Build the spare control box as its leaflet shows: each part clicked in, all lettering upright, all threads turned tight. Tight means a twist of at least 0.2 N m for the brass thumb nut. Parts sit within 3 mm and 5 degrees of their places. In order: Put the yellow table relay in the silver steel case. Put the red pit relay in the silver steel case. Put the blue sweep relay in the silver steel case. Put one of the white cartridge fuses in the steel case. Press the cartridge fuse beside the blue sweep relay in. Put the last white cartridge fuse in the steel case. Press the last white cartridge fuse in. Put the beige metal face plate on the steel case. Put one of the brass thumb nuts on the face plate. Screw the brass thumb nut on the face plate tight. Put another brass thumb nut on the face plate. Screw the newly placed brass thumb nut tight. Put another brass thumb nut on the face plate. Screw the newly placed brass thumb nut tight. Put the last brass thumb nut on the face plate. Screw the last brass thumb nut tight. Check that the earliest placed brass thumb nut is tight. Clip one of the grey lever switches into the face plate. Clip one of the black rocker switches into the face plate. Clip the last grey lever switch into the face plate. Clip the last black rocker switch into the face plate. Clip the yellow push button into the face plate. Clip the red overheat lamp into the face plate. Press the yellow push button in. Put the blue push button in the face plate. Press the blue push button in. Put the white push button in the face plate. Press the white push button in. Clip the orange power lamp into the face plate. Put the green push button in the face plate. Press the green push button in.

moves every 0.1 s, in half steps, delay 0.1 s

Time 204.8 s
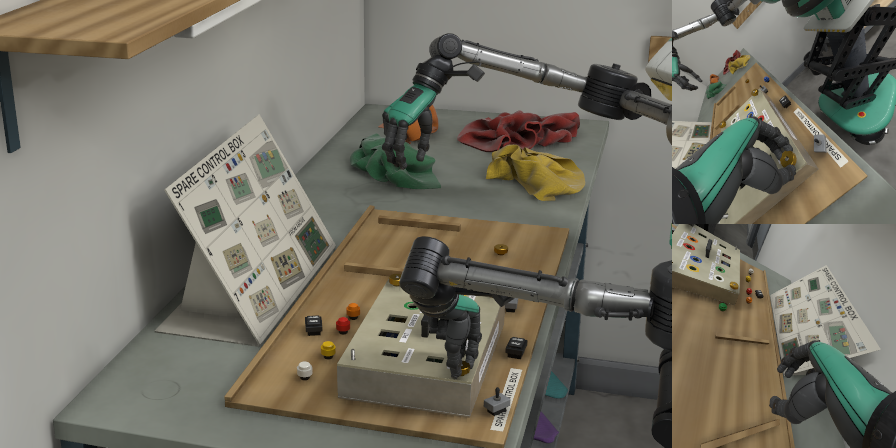C523 R533674757500600500422500437037t515521624i523572625m506573625r490540566l479539560e630648774 L539697599500600501457500410016t516468624i524436626m505439625r490457556l478458551e602651548

Lt498494498i499505498m500502499
Lt500501500i500499500m500499500
Lt499501500i500499500
Lt499502500i500499500m500498500
Lt499502500i500498500m500497500
Lt499506500i499494499m501493500r500501501l500501501
Lt499508500i499492499m501489500r500500503l500500503
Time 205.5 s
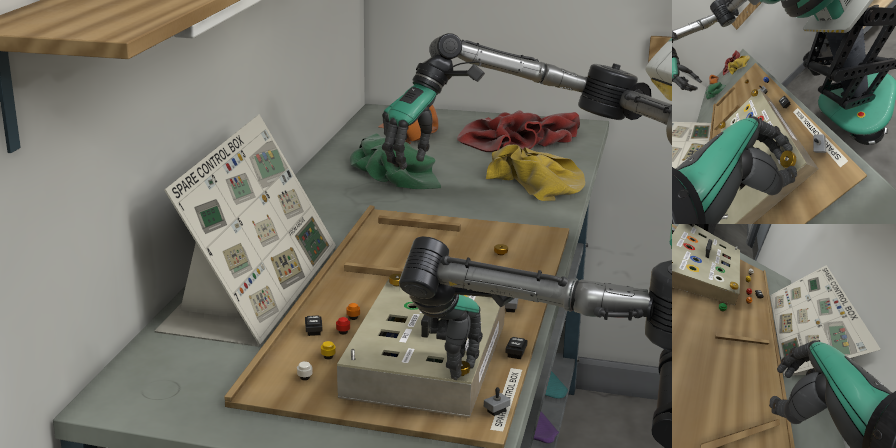C523 R533674757500600500422500437037t515521624i523572625m506573625r490540566l479539560e630648774 L539697599500600500456500410021t516471624i524433626m504437625r490457556l478458551e602651548

Li500495499m502490500r500502506l500501503
Li500498500m501496500r500501503l501502506
Lr500503504l501501503
Lr500502504l500500503
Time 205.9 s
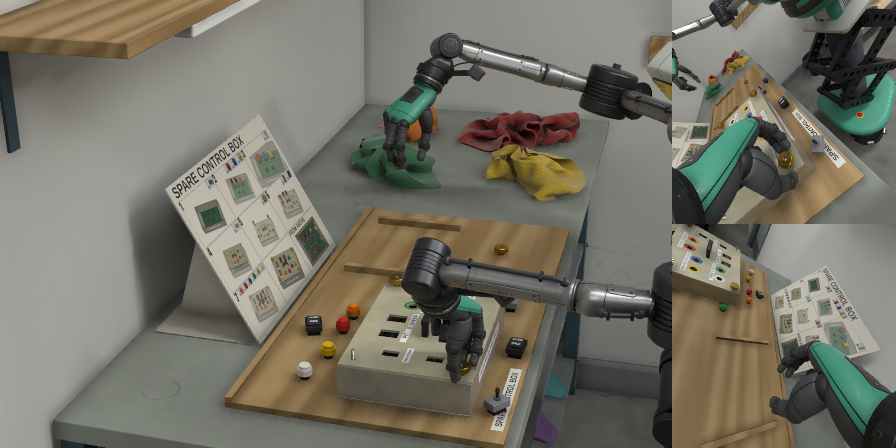C523 R533674757500600500422500437037t515521624i523572625m506573625r490540566l479539560e630648774 L540697598500600500456500410038t515478624i524427625m506425625r490459561l478460555e602651548

Ll500500502
L500494500
L500488500r500499501
L500482500r500499501l501500501
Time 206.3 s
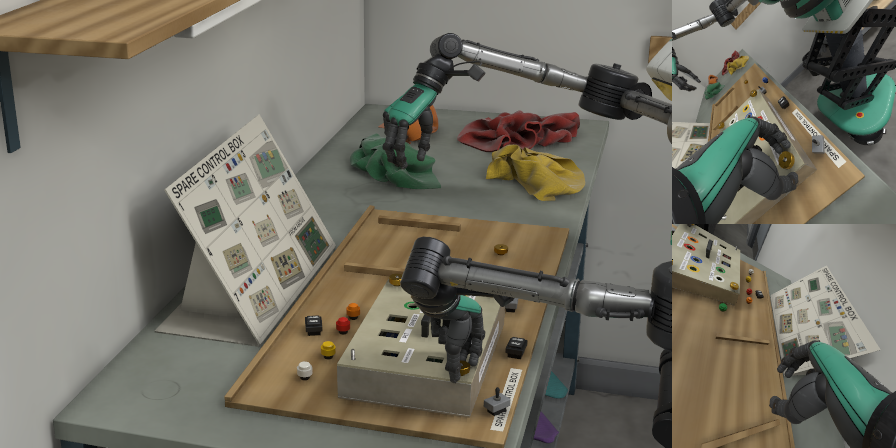C523 R533674757500600500422500437037t515521624i523572625m506573625r490540566l479539560e630648774 L540697598500600500456500410038t515479624i524427625m506427625r490461565l478460558e602651548

L500478500
L500478500l500501501
L502484500
L500492500
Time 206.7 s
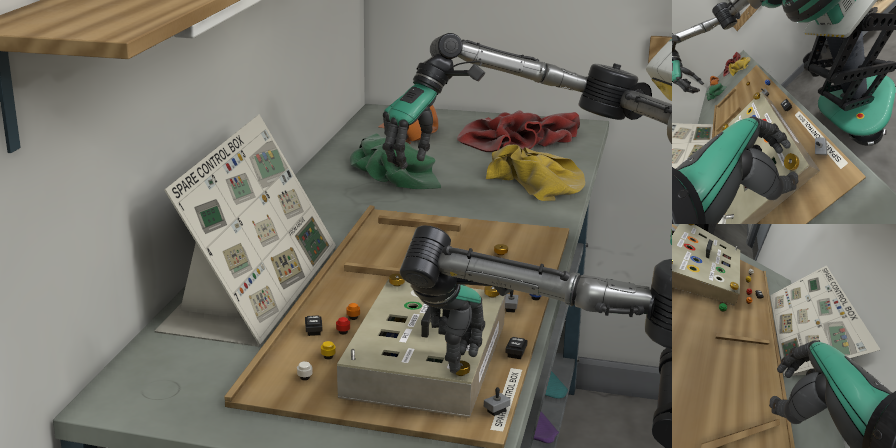C523 R533674757500600500422500437037t515521624i523572625m506573625r490540566l479539560e630648774 L540693598500600500456500410038t515479624i524427625m506427625r490460566l479461559e602650549

L500496500
hold
hold
L502492510i500501500m500501501
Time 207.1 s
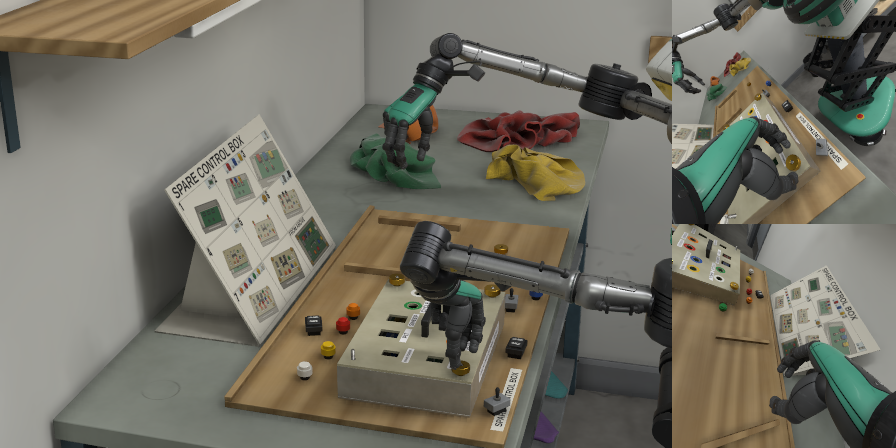C523 R533674757500600500422500437037t515521624i523572625m506573625r490540566l479539560e630648774 L540692598500600500456500410038t515479624i524427625m506427625r490460566l478461560e602650549

L507484523500498500500t500497500i500502500m500501500l501500499
Re498500500 L512482551500494500500t500500501i500501500l501500500e498488502
L519486578500492500500t500497500i500502500m500502500
L524490599500490500500t500501500i500499500m501500500
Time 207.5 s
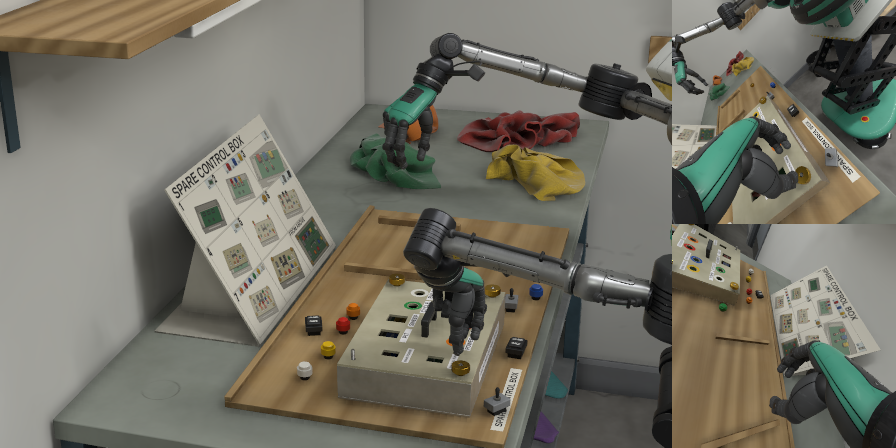C523 R533674757500600500422500437037t515521624i523572625m506573625r490540566l479539560e630649774 L542689606500600500459500409035t515478624i524428625m506428625r490460566l479461560e602649549

L526496609500490500500i500499500
L528498613502488500500i500499500
L528500613502488500500e474476523
L528502611502488500500e467470531
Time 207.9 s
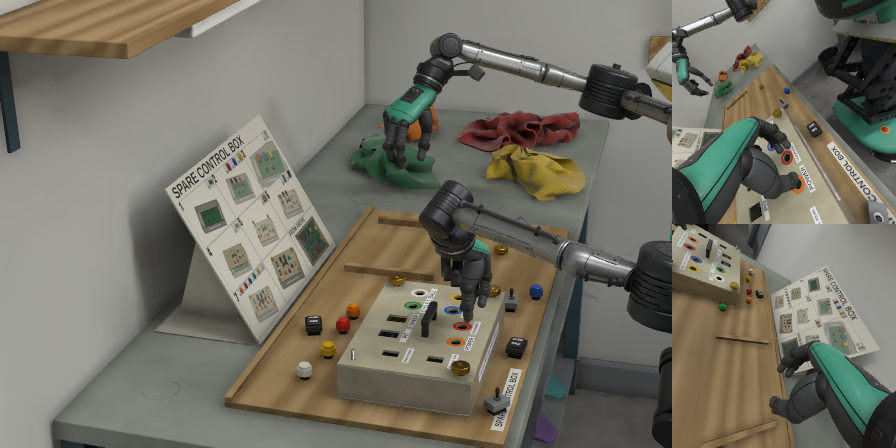C523 R533674757500600500422500437037t515521624i523572625m506573625r490540566l479539560e630649774 L548688630500600500466500406036t515478624i524428625m507428625r490460566l479461560e598646552

L526502611502488502500e464472536
L526504613502488502500e461470542
L528506613502488500500e459466551
L528506613500488500500e458466557
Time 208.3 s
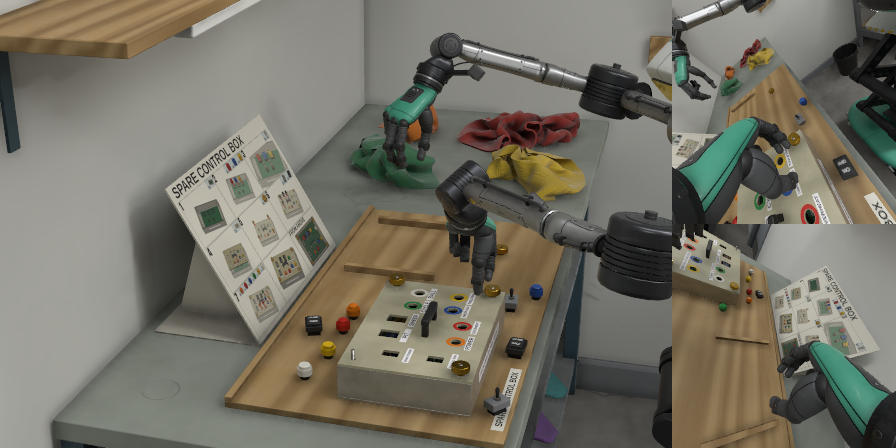C523 R533674757500600500422500437037t515521624i523572625m506573625r490540566l479539560e630648774 L554689654500600499474500403036t515478624i524428625m507428625r490460566l479461560e590639560

L526506613500488502500e458468565
L526508613502490502500e460466575
L526510613502490500500e463464583
L526510613502488500500e469464590
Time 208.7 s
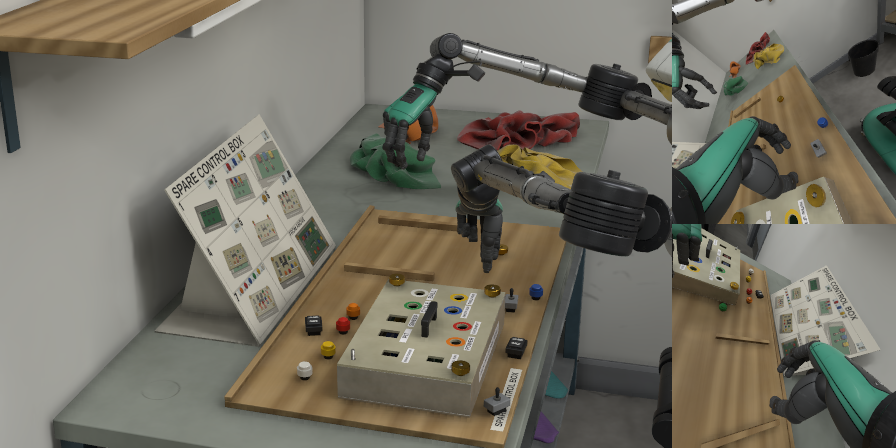C523 R533674757500600500422500437037t515521624i523572625m506573625r490540566l479539560e630649774 L560690678500600499482499402036t515478624i524428625m507428625r490460566l479461560e581631575

L526510613502488502500e474468597
L526514611502488502500e481472600
L526514613502488500500e489472608
L524516613502488500500
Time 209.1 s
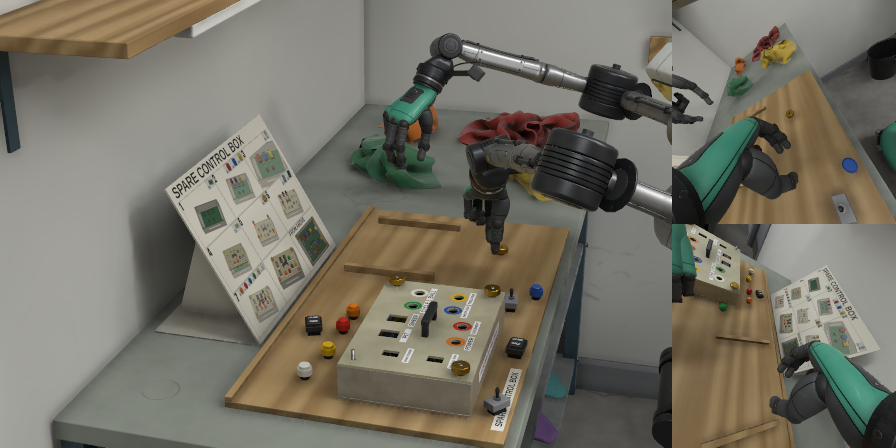C523 R533674757500600500422500437037t515521624i523572625m506573625r490540566l479539560e630649774 L566693702500600499491499400036t515478624i524428625m507428625r490460566l479461560e576624596

L526520611502488502500
L526526609502490502500
L523530606502490502500
L519536588502490502500e505526587
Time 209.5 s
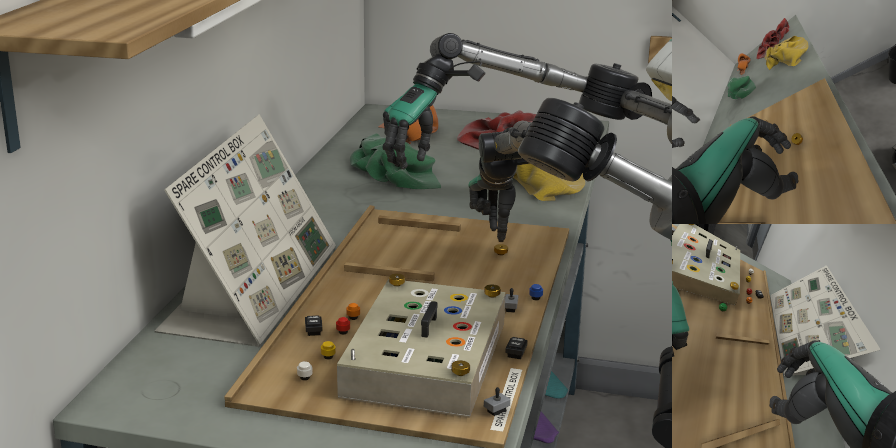C523 R533674757500600500422500437037t515521624i523572625m506573625r490540566l479539560e630648774 L572698726501600499499499400036t515478624i524428625m507428625r490460566l479461560e576621620

L517540564e500534561
L509536535e497530535
L502528512500498500500e494524511
hold
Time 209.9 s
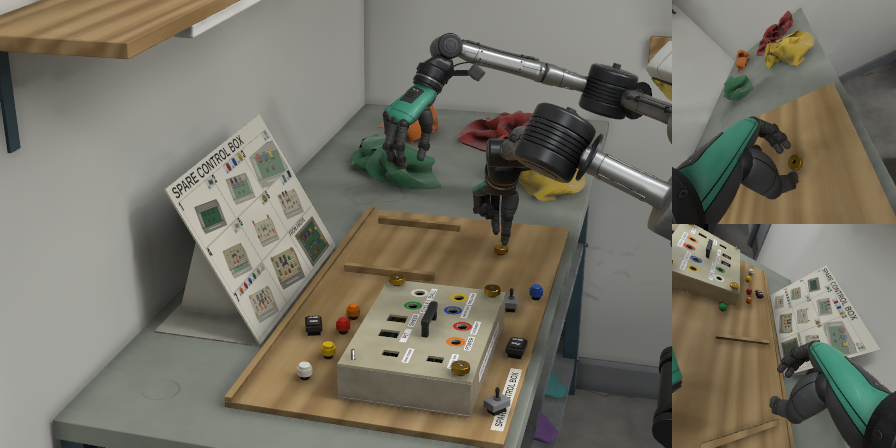C523 R533674757500600500422500437037t515521624i523572625m506573625r490540566l479539560e630648774 L575705738500600500503500400036t515478624i524428625m507428625r490460566l479461560e577627635

L500504500
hold
hold
L500506502
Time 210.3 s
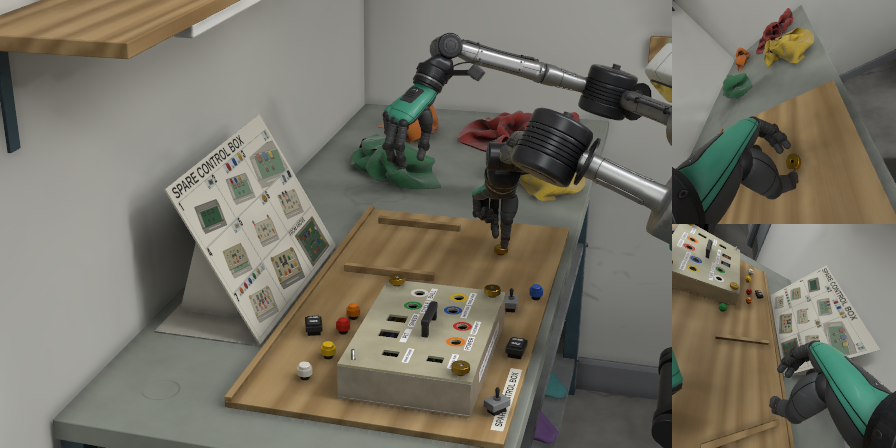C523 R533673757500600500422500437037t515521624i523572625m506573625r490540566l479539560e630649774 L575707738500600500503500400036t515478624i524428625m507428625r490460566l479461560e576629635

L500514502
L500518502
L500520500e495514503
L500516500e494518499
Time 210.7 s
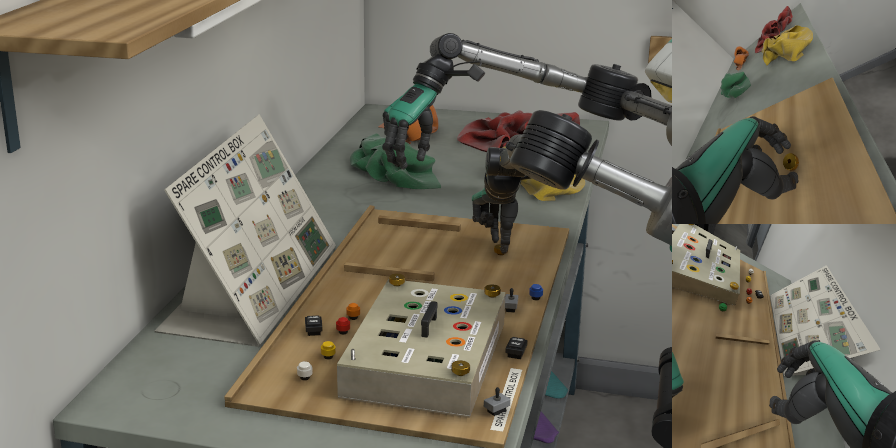C523 R533674757500600500422500437037t515521624i523572625m506573625r490540566l479539560e630649774 L575710738500600500503500400036t515478624i524428625m507428625r490460566l479461560e576630636

L500510500e494516499
Le497506496
hold
hold
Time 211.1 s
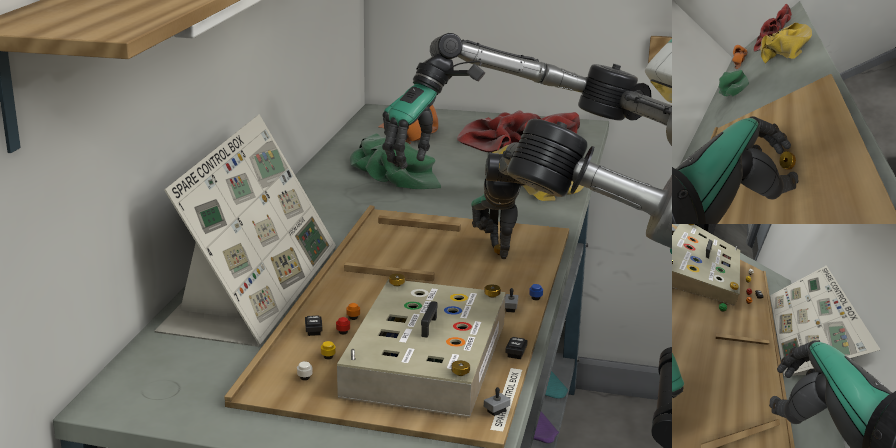C523 R533673757500600500422500437037t515521624i523572625m506573625r490540566l479539560e630649774 L574712738500600500503500400036t515478624i524428625m507428625r490460566l479461560e575633636

L502500500
Lt500498500i500503500m499502500
Lt500495500i500505500m499505500
Li500505500
Lt500496500i500505500m500505500
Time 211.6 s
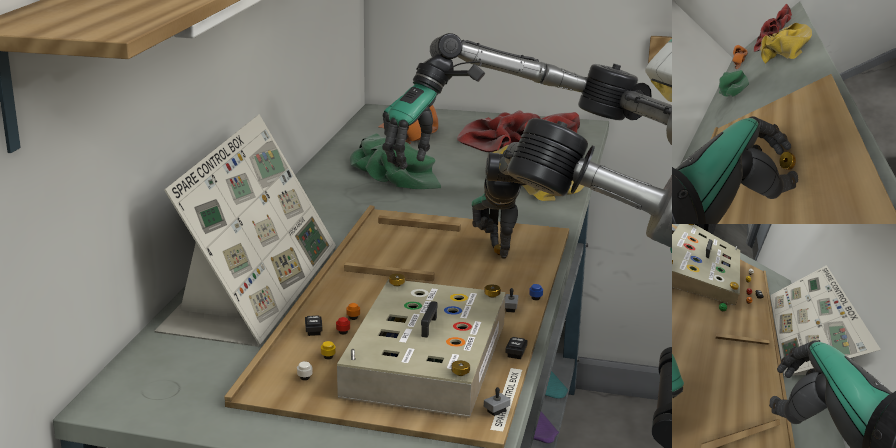C523 R533674757500600500422500437037t515521624i523572625m506573625r490540566l479539560e630649774 L575712738500600500503500400032t515477624i524430625m506430625r490460566l479461560e575633636

Lt500497500i500505500m500505500
Lt500497500i500505500
Lt500496500i500505500m500505500
Lt500496500i500506500m501500500
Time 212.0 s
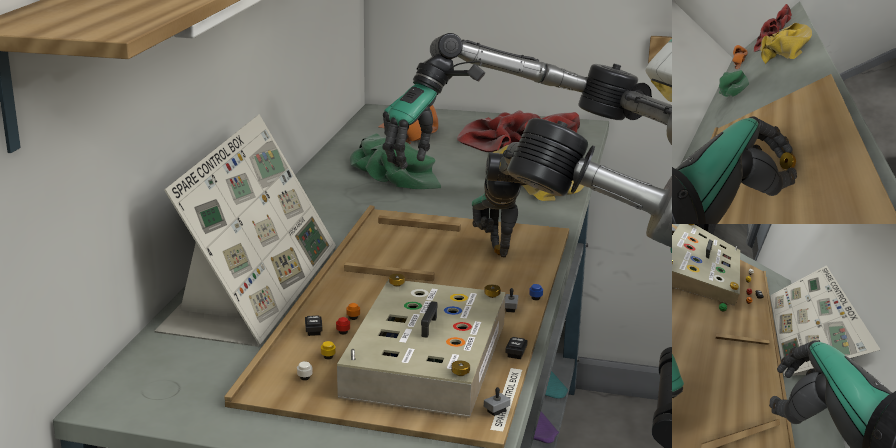C523 R533674757500600500422500437037t515521624i523572625m506573625r490540566l479539560e630649774 L575712738500600500503500400021t515472624i524436626m506436625r490460566l479461560e575633636

Lt500498499i500501499m500501499
Lt501493498i499502498m500503498r500500499l500500499
Lt501490497i499503498m500505498r500500497l500500497
Lt501493498m500503499l501500497
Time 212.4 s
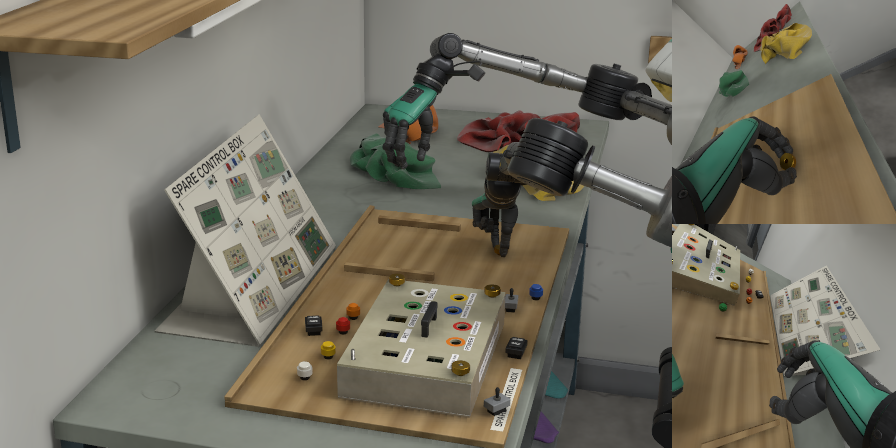C523 R533674757500600500422500437037t515521624i523572625m506573625r490540566l479539560e630649774 L575712738500600500503500400020t515472624i524438625m506436625r490460566l479461560e575633636

L500496500m500504499r500500497
L500484498t501493498r500500497l501499497
L497470495502496500500
L486452472500482500500r500500497l500500498e504464467
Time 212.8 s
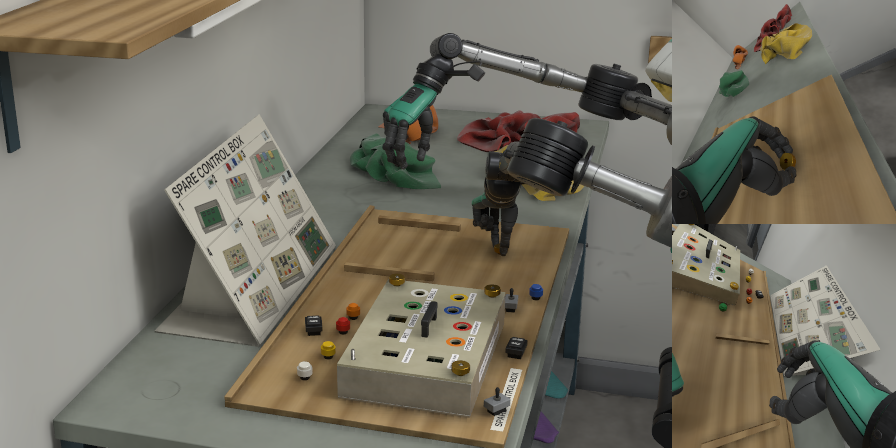C523 R533674757500600500422500437037t515521624i523572625m506573625r490540566l479539560e630649774 L575711738500600500503500400019t515471624i524438625m507437625r490460562l479461556e575633635

L473442448498464500500r500499497l500500498e503454444
L459446425500448500500t501492498i499504499l500500498e497466423
L450456410500436500500t501490498i499505499m499505498r500499498l500499498e504462418
L446470401498430500500
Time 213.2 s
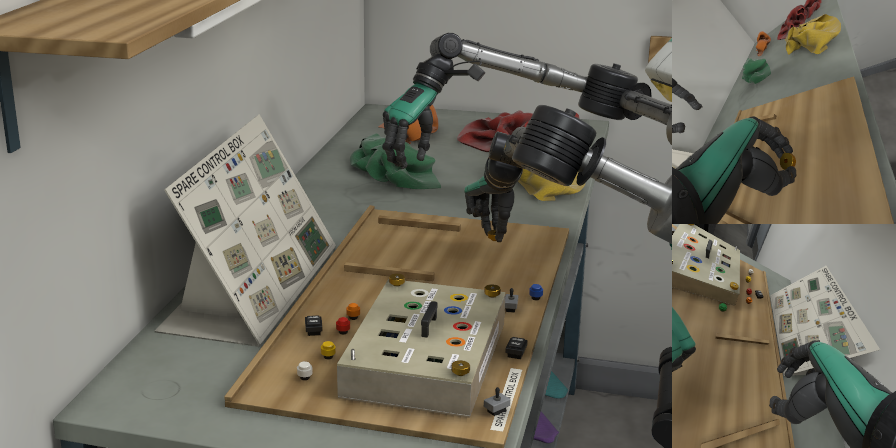C523 R533673757499600500422499437037t515521624i523572625m506573625r490540566l479539560e630648774 L569700728500600500528500404019t515471624i524438625m507437625r490459558l479460553e575625624

L443474399498428500500r499499498l500499499
L443480399498428500500l500499499e524460444
L443482397498426500500e523468451
L443484395498426498500r500498499l500499499e518482456
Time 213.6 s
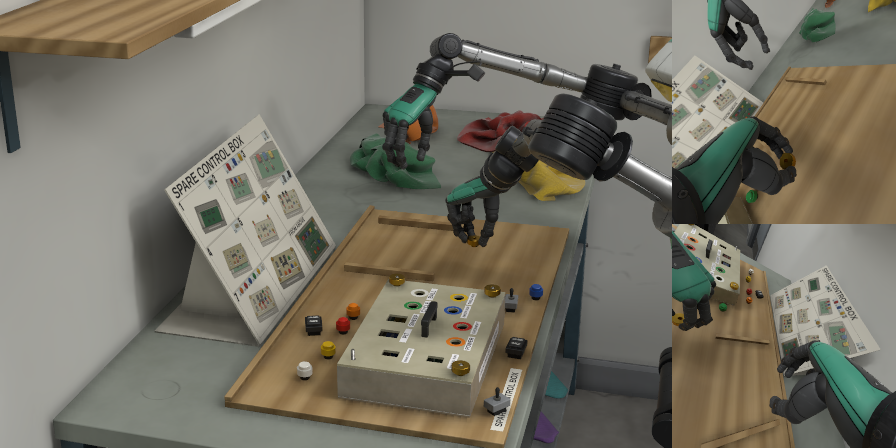C523 R533674757500600500422500437037t515521624i523572625m506573625r490540566l479539560e630649774 L556694707500600501573501431018t515470624i523438625m506437625r490458556l478459551e578616609

L443488395496426499500e505502454
L443490397496426501500e500512457
L443490397496426501500e496518460
L443492395498426498500
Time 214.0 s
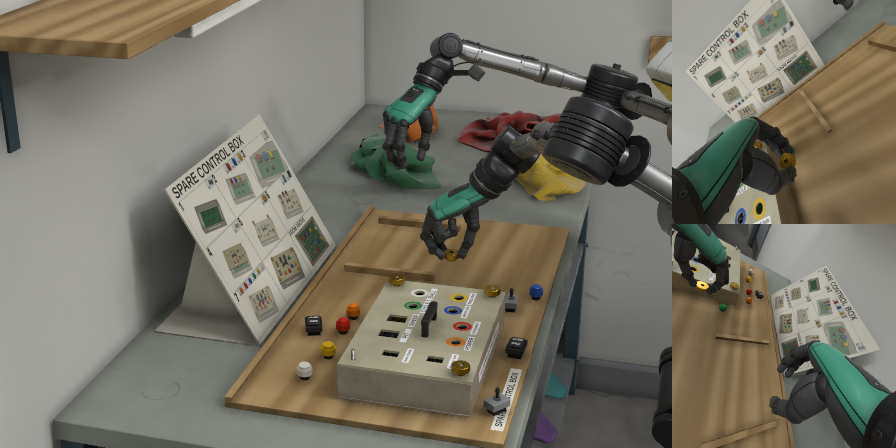C523 R533674757500600500422500437037t515521624i523572625m506573625r490540566l479539560e630649774 L544691684500600501598501480018t515470624i523438625m506437625r490457555l478458551e580615598

L441492396498426498500e496520470
L443494395496426499500e494522479
L443496395496426499500e495520483
L441496398498426500500e491528484
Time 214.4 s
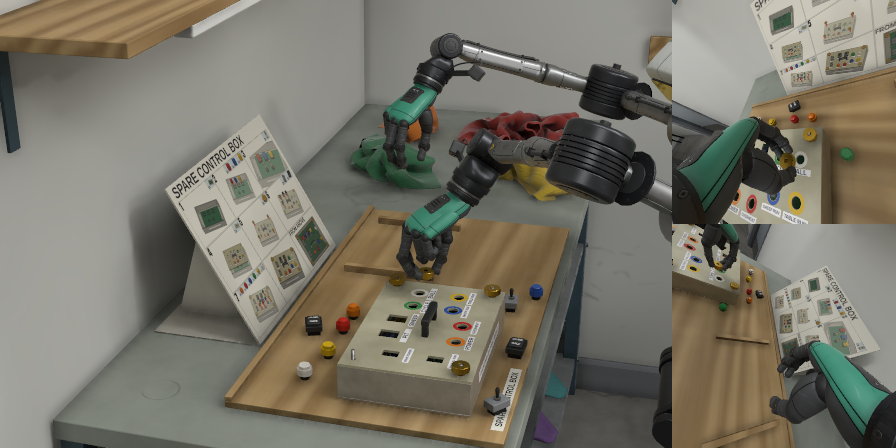C523 R533674757500600500422500437037t515521624i523572625m506573625r490540566l479539560e630649774 L531689662500600501594500534018t515470624i523438625m506437625r490457555l478458551e579620591

L443498395498426500500
L443498395498426498500
L443498395498426498500
L443500397498426498500
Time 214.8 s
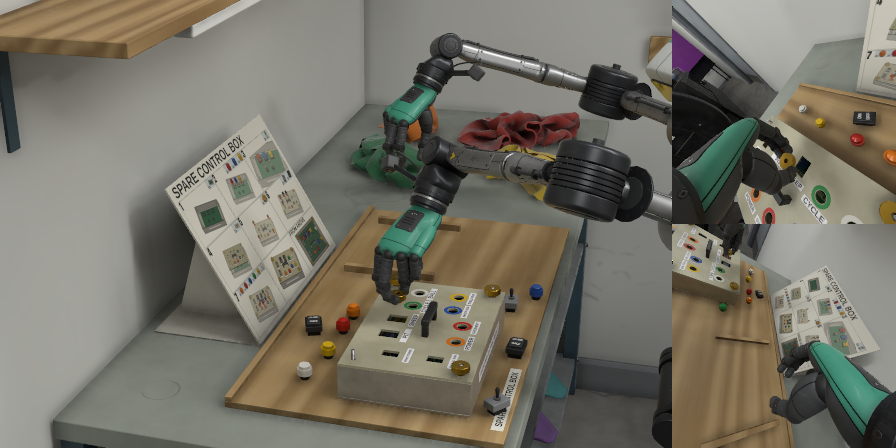C523 R533674757500600500422500437037t515521624i523572625m506573625r490540566l479539560e630649774 L518688640500600501562499578018t515470624i523438625m506437625r490457555l478458551e578625587

L443502399498428500500t500490497e485516519
L452502412498438500500
L461502428498450500500
L474506452498466500500
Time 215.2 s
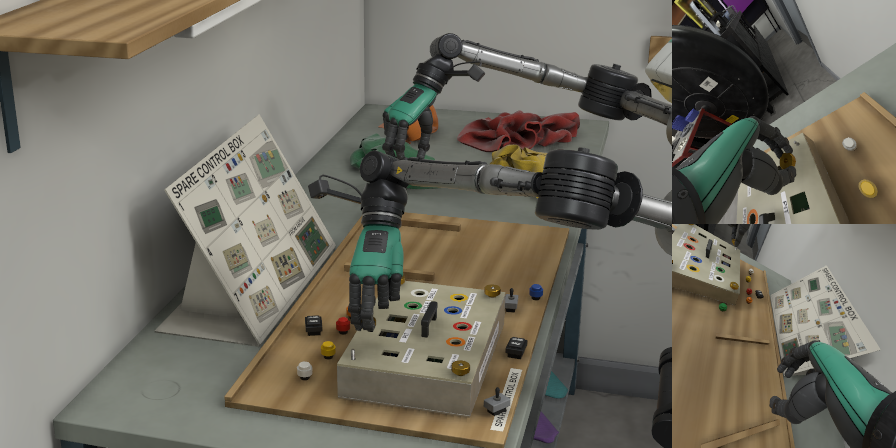C523 R533674757500600500422500437037t515521624i523572625m506573625r490540566l479539560e630649774 L506688619500600501514499599018t515470624i523438625m506437625r490457555l478458551e575629590

L485508474498480500500
L494504489
L500502498
hold
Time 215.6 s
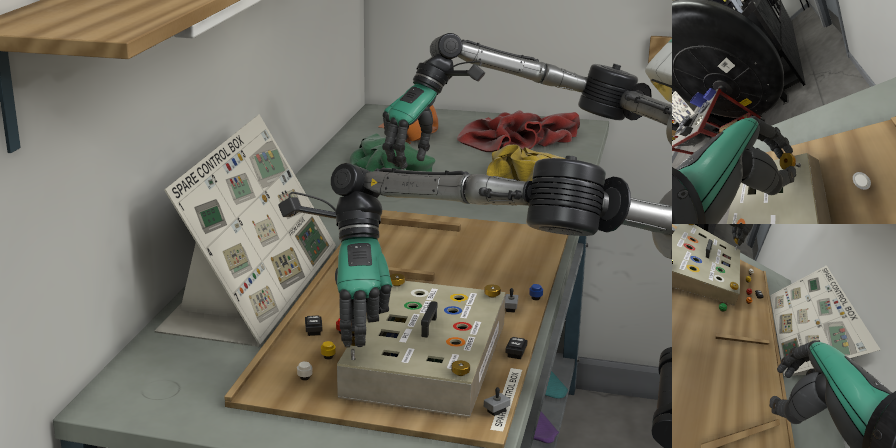C523 R533674757500600500422500437037t515521624i523572625m506573625r490540566l479539560e630649774 L501690611500600500497500600018t515470624i523438625m506437625r490457555l478458551e573632593

hold
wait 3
L500498502
hold
hold
